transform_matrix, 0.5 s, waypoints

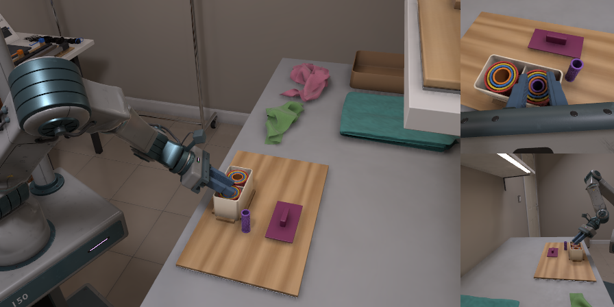R 346 414 92, 58 52 -62, 68 -74 1, 27. Camera 877 -156 761, -55 60 -59, 76 65 -4
matrix: 0.453 0.675 0.582 0.346 0.429 -0.737 0.522 0.414 0.781 0.013 -0.624 0.092; gripper: 0.027

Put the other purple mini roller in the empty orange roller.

matrix: 0.392 0.759 0.521 0.367 0.472 -0.652 0.594 0.405 0.790 0.013 -0.613 0.117; gripper: 0.030
